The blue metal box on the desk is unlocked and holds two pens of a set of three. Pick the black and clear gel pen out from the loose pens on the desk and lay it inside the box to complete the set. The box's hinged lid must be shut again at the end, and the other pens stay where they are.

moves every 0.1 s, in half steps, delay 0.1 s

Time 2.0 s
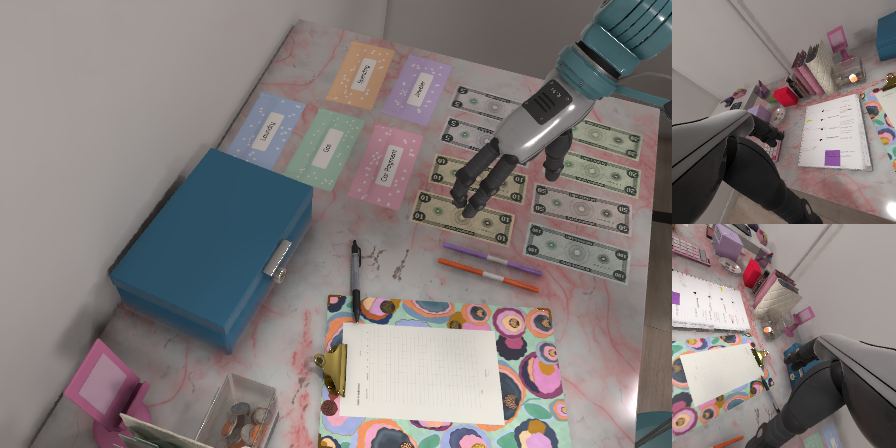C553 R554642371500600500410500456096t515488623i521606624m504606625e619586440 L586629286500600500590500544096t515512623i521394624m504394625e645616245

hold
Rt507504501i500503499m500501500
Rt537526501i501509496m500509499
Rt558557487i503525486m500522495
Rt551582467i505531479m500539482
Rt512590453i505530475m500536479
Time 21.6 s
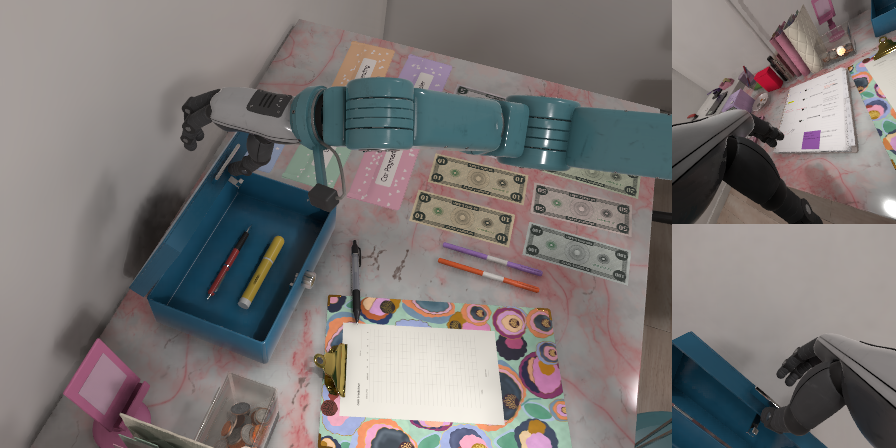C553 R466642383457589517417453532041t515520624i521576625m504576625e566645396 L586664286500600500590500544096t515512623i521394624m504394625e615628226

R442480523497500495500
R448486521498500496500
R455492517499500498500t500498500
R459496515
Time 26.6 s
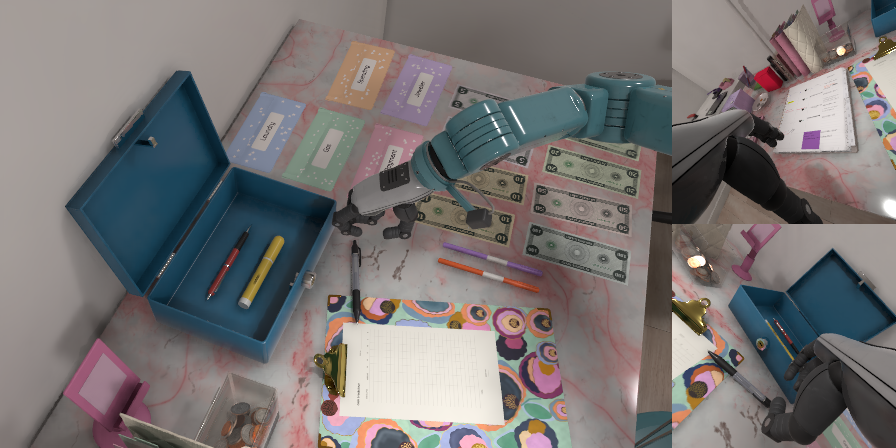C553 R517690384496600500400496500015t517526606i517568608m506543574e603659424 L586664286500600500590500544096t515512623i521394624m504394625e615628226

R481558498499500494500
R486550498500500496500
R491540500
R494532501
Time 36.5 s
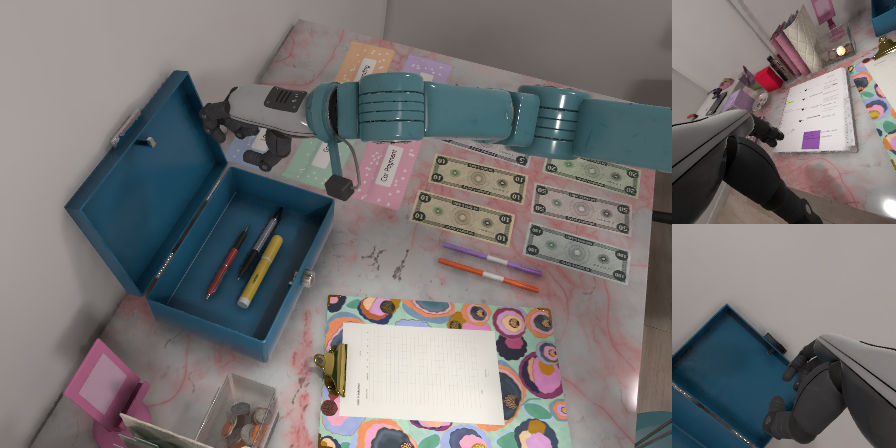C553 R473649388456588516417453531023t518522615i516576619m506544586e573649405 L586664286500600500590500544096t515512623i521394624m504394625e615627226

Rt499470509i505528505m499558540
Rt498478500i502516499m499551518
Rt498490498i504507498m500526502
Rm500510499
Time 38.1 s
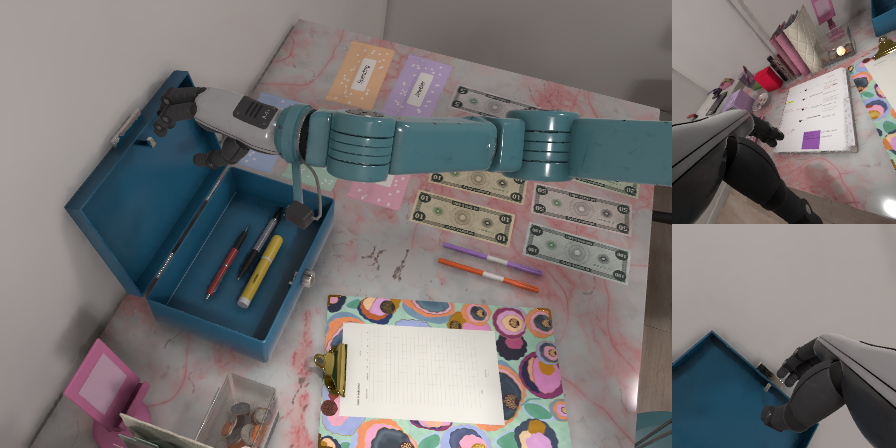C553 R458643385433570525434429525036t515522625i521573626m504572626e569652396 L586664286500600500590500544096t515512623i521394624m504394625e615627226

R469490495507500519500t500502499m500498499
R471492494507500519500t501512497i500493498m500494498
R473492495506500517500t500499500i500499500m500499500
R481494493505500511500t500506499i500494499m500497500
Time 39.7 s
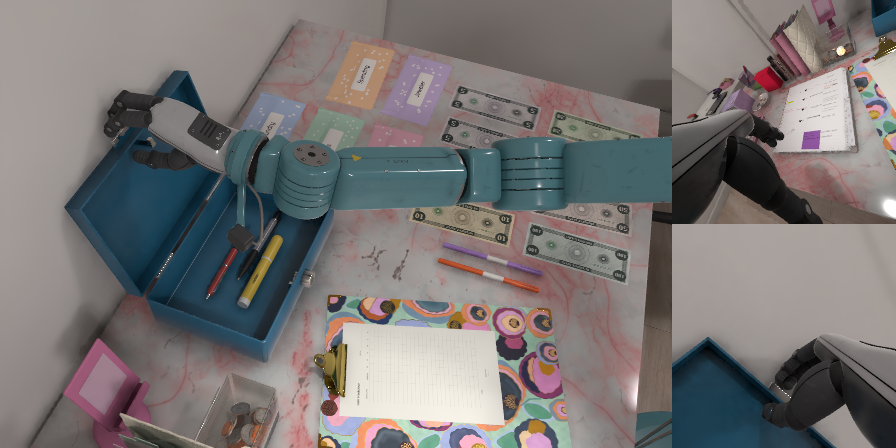C553 R443646387421553530450415518030t515524625i521569625m504570625e564652384 L586664286500600500590500544096t515512623i521394624m504394625e615627226

R501518502
R498516501500500500500
R501512502498500496500m500497500
R506506499496500491500i500497500
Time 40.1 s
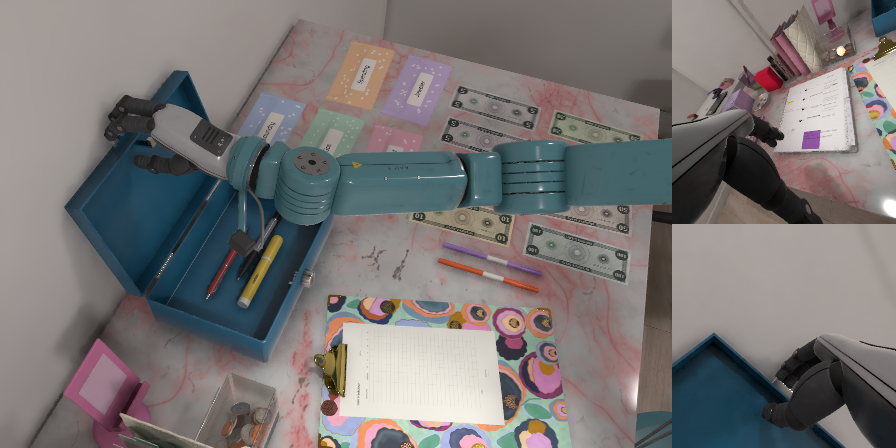C553 R444647386420553529451415518034t515524625i521573626m504573626e564652384 L586664286500600500590500544096t515512623i521394624m504394625e615627226

R512502497495500485500m500495499
R517498494493500481500i500494499m500494498
R523496491491500477500m500493498
R524496491490500474500i500493499m500493498
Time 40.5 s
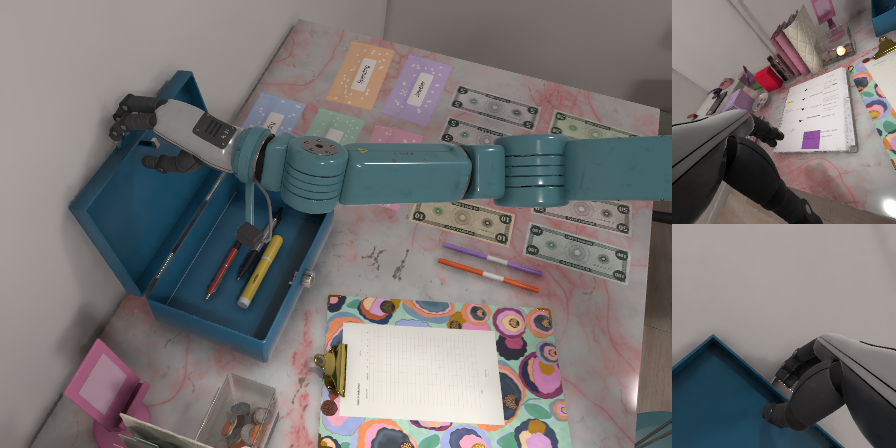C553 R447645385427563527441422522034t515524625i521573626m504573626e565652387 L586664286500600500590500544096t515512623i521394624m504394625e615627226

R526498490491500471500i499493499m500492498
R532498487490500469500i499492499e499482516
R541500485491500471500m500492498
R552504479492500475500
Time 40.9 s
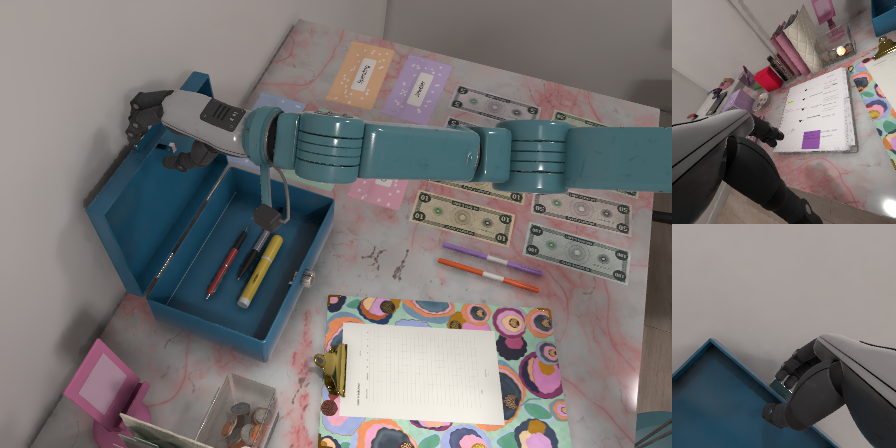C553 R454643382439576522429435527031t515524625i521570626m504570625e565648390 L586664286500600500590500544096t515512623i521394624m504394625e615627226

R557510479494500483500i500494499m501493498
R557516479499500494500
R552506479503500507500i500501500m500502501
R545502483506500517500i500504501m500505502
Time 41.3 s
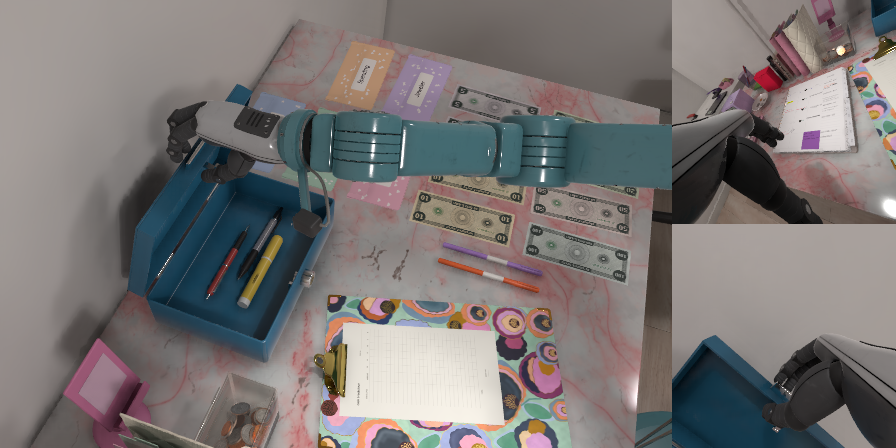C553 R466644378442579522426438527026t515524625i521565625m505564624e569653396 L586664286500600500590500544096t515512623i521394624m504394625e615628226

R537506485508500521500i500505501
R535512485507500519500
R536514487507500514500m500501500
R532518489504500509500
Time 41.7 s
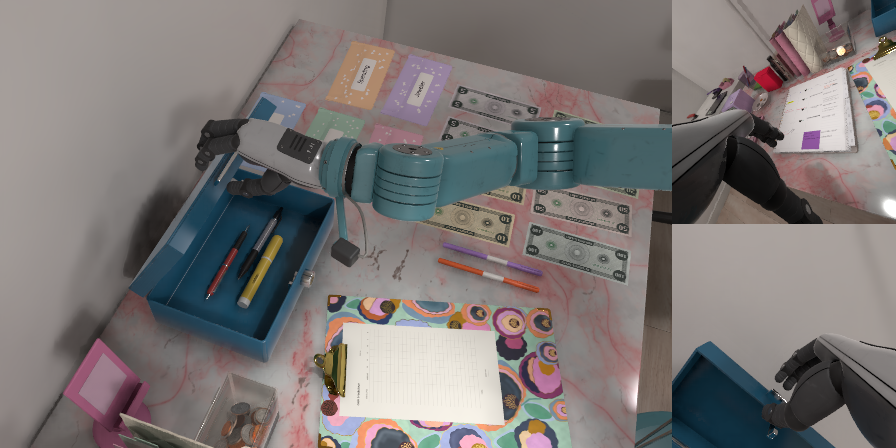C553 R474646375432569525436427524031t515523625i521569626m505569625e575659400 L586664286500600500590500544096t515512623i521394624m504394625e615627226

R523516491503500505500
R511510495t500501500
hold
hold
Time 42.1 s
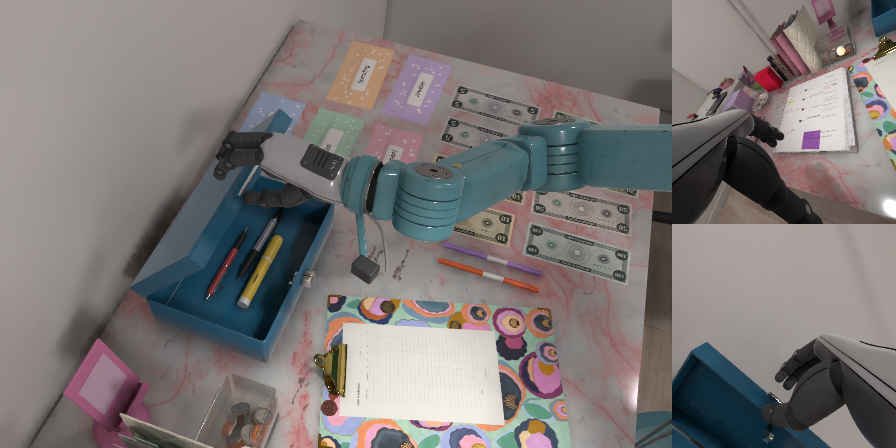C553 R477648374430567526437425523031t515524625i521570626m504569625e578661402 L586664286500600500590500544096t515512623i521394624m504394625e615627226

R511516495499500498500t500500499i500501500m500502500e505500506
R526532490t500494500i500506500m500507500
R536546487498500496500t500492500
R536556487t500492500
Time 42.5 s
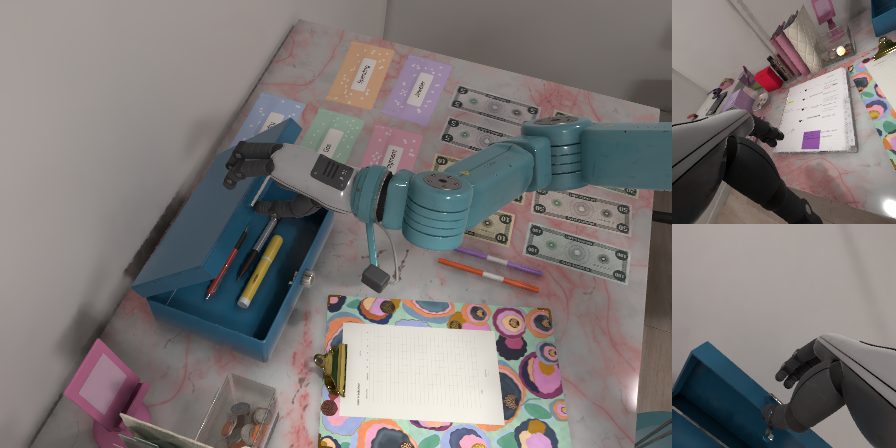C553 R482653372431568525436426523040t515519624i521574626m504575625e581662403 L586664286500600500590500544096t515512623i521394624m504394625e615627226

R533564486498500496500
R530566488
R524566491t501502500e524522504
R521562492t501503500e521520503
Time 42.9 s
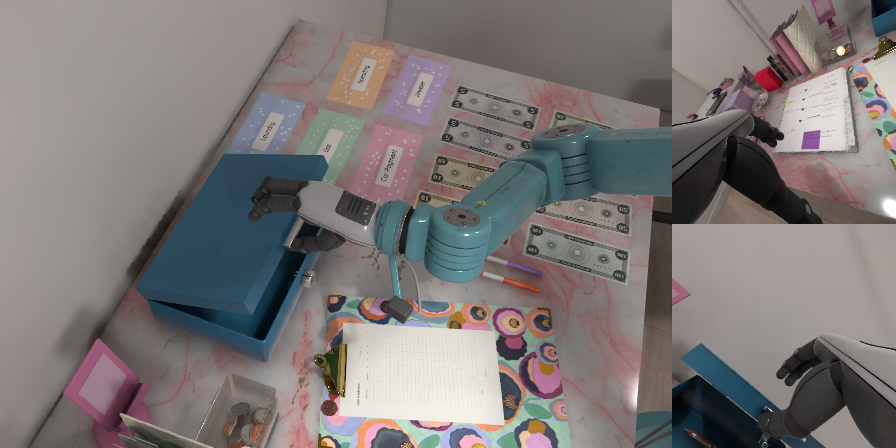C553 R488667370432569525435428524048t515513624i521576626m504576625e586668405 L586664286500600500590500544096t515512623i521394624m504394625e615628226

R515556495501502502500t501504500e520518499
R513552494502500504500t501505500
R509542496t501505500
R505532497501500502500t501505500
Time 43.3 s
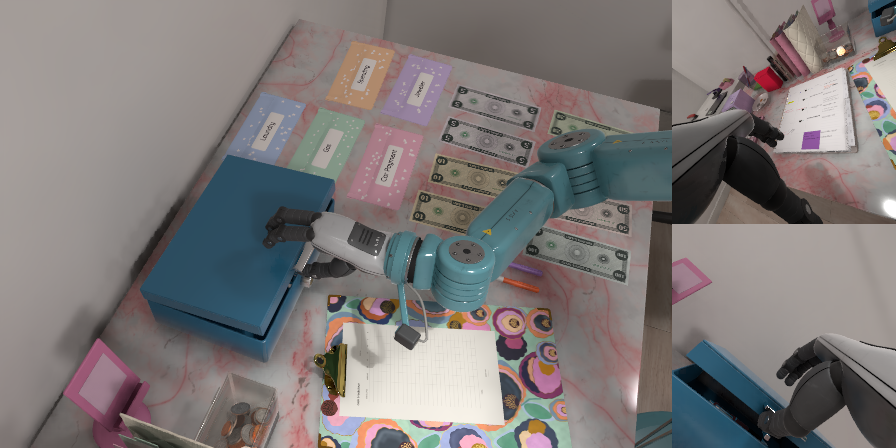C553 R491677369431568525437426523046t515515624i521576626m504576625e590671404 L586664286500600500590500544096t515512623i521394624m504394625e615627226

R503526496501500502500t500505500
R503524496502500504500t500505500
R503522496503500505500
R502520495503500505500
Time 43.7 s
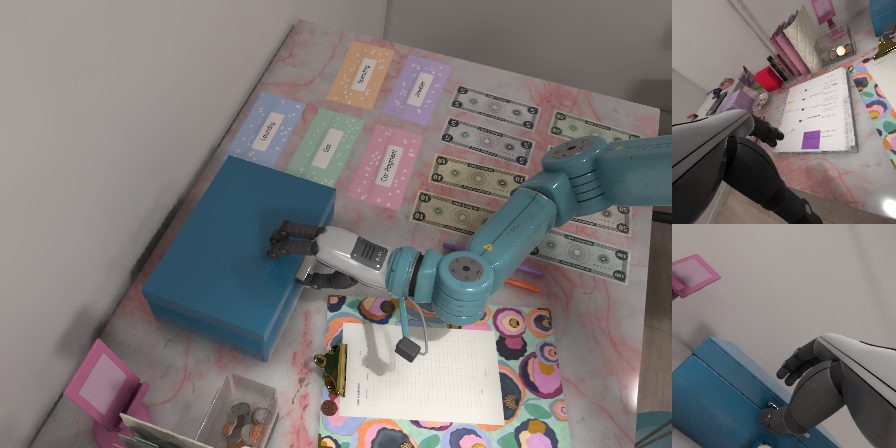C553 R492682368429565526439424523042t515519624i521576626m504576625e592674403 L586664286500600500590500544096t515512623i521394624m504394625e615627226

R500512496t500501500
hold
Rt500499500
hold
Rt500498500
R496500502
R495500503
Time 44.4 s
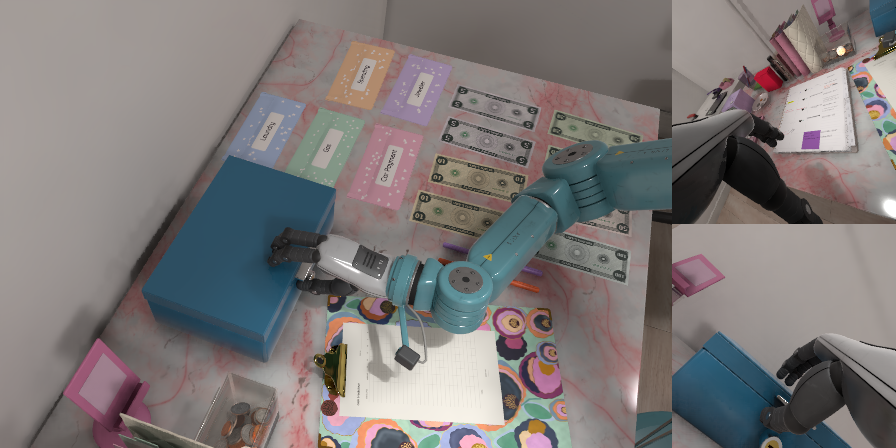C553 R492684368428564526440423522042t515519624i521576626m504576625e593675402 L586664286500600500590500544096t515512623i521394624m504394625e615627226

R493500503
R491500504
R489500505
R487502506
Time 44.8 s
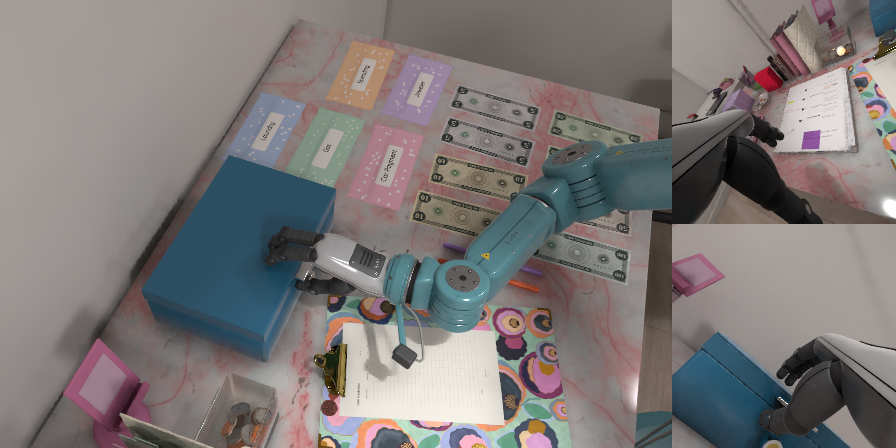C553 R490684368428564526439424522045t515516624i521576626m504576625e592674402 L586664286500600500590500544096t515512623i521394624m504394625e615627226

R486502507
R487502506
R487500506t499502500
R486500507
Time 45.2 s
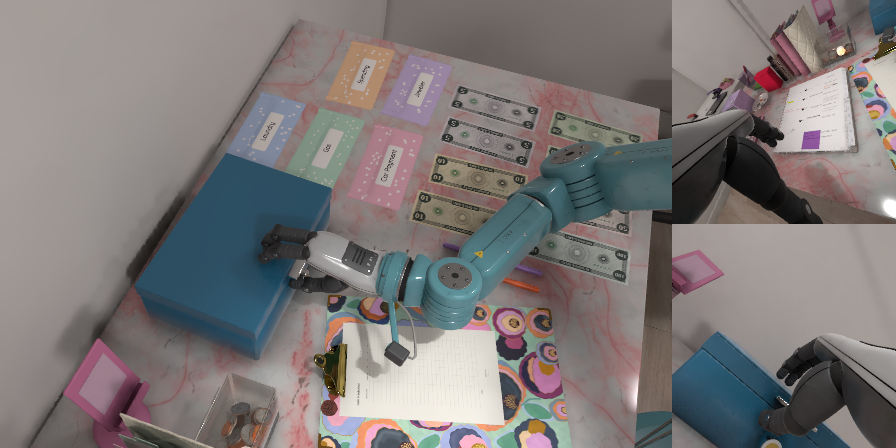C553 R488684369428565526439424522045t516516624i521576626m504576625e591674401 L586664286500600500590500544096t515512623i521394624m504394625e615627226

R486502507t499503500
R487502506
R487500506t499503500
R486500507
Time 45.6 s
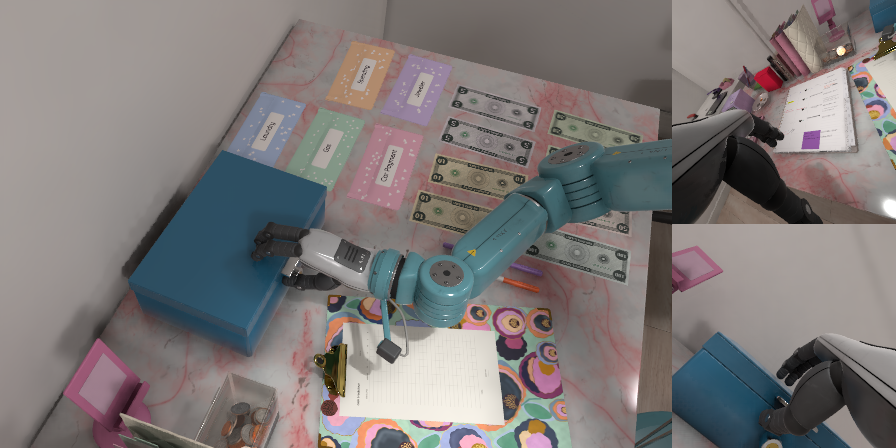C553 R486684370428565526439424522044t515516624i521576626m504576625e590674401 L586664286500600500590500544096t515512623i521394624m504394625e615627226

R486502507t499504500
R487502506
R487500506
R489500505
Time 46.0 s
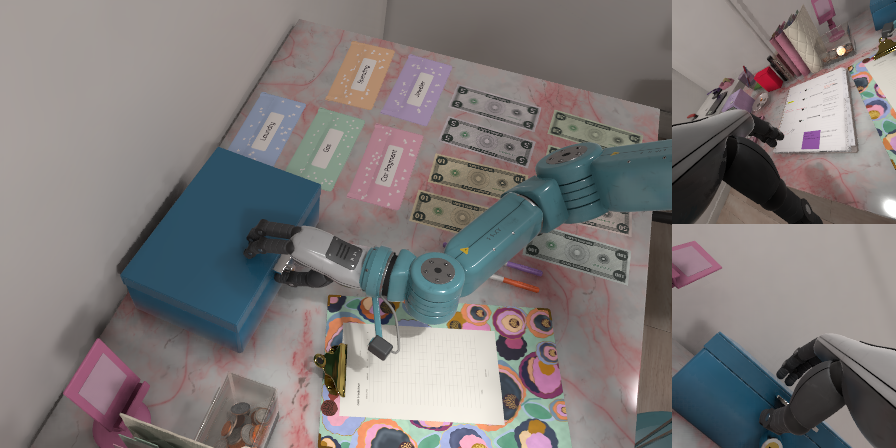C553 R483684371428564526439424522043t515517625i521576626m504576625e589673400 L586664286500600500590500544096t515512623i521394624m504394625e615627226

R491500504
hold
R498500501t500503500
Rt500503499
